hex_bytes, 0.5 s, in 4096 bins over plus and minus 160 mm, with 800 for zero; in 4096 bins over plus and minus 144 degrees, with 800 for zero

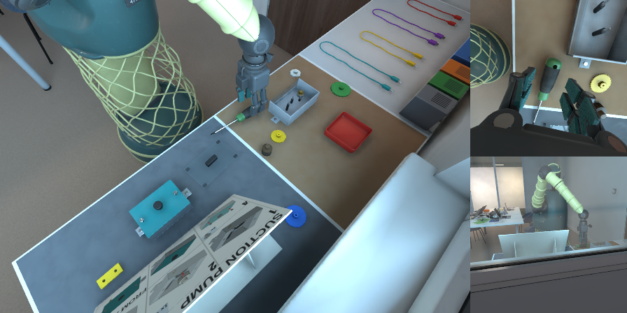R 48 581 500, 1 100 0, 56 0 -83, 58. Camera 645, -1 89 46, 100 1 0

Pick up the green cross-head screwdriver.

7FC8029F88008008007BE
